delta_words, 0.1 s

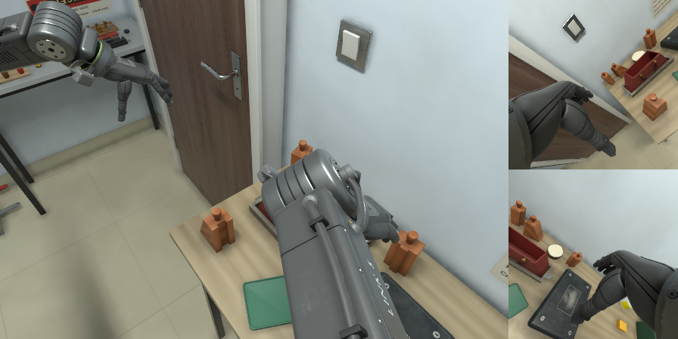R 119 420 267, 0 100 0, 85 0 53, 81, tips 13 -10 103, 18 89 104, 3 90 105, -11 90 102, -24 88 86. L -231 404 577, 0 100 0, -85 0 -53, 81, tips 13 10 103, 18 -89 104, 3 -90 105, -11 -90 102, -24 -88 86. Base. Camera 1550, -2 71 70, 100 3 0

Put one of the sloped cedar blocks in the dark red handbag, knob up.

R left 1 away 1 tipaway 0 L away 1 tipaway 0 B529468562
